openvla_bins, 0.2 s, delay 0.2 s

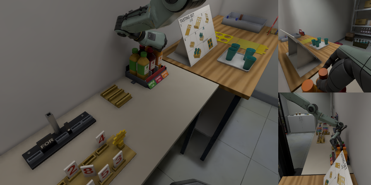R 97 -253 918, 16 15 98, 98 10 -18, 20, tips 21 29 148, 21 83 150, 8 54 76, -14 52 68. Base. Camera 606, 2 -74 -68

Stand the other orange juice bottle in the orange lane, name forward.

130 123 121 128 128 128 44 128 128 128 128 127 128 128 128 128 128 128 128 128 128 128
